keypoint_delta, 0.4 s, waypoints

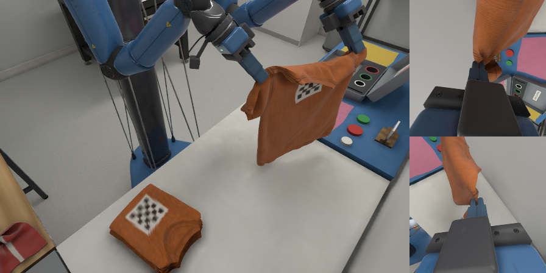R 129 336 488, 70 68 -22, 20 -48 -86, 4. L 404 336 613, 54 71 -45, -20 63 75, 3. Base. Camera 738, 0 75 66, 100 0 0

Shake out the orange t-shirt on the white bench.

R494499528506497529506501517 L502498506505496501500503505
